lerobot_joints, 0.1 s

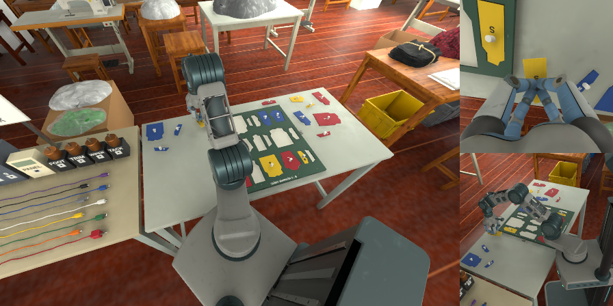R joints 41 -14 40 83 0 57 -52, 594 -319 61, 0 -1 -100, 91 42 0, 5, tips 0 -10 156, 12 0 157, 0 14 157, -12 0 157. Torso joints 579. Base. Head -48 54. Camera -11 109 722, 39 -44 -81, -74 -67 0
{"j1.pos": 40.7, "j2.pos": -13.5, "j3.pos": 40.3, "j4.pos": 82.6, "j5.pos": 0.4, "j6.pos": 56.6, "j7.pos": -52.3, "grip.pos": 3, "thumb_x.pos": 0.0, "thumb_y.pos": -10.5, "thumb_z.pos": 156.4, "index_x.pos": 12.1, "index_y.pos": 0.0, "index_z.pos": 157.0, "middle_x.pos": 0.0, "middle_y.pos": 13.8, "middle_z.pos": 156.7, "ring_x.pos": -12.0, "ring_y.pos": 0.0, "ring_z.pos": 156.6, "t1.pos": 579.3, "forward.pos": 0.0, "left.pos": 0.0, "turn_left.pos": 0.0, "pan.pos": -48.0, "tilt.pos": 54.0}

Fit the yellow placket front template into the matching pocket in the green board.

{"j1.pos": 44.6, "j2.pos": -13.5, "j3.pos": 33.1, "j4.pos": 93.4, "j5.pos": 0.1, "j6.pos": 53.6, "j7.pos": -53.5, "grip.pos": 0, "thumb_x.pos": 0.0, "thumb_y.pos": 8.6, "thumb_z.pos": 144.4, "index_x.pos": -18.0, "index_y.pos": 0.0, "index_z.pos": 135.6, "middle_x.pos": 0.0, "middle_y.pos": -15.5, "middle_z.pos": 136.2, "ring_x.pos": 18.0, "ring_y.pos": 0.0, "ring_z.pos": 135.3, "t1.pos": 579.3, "forward.pos": -0.1, "left.pos": 0.0, "turn_left.pos": 0.0, "pan.pos": -47.9, "tilt.pos": 54.0}
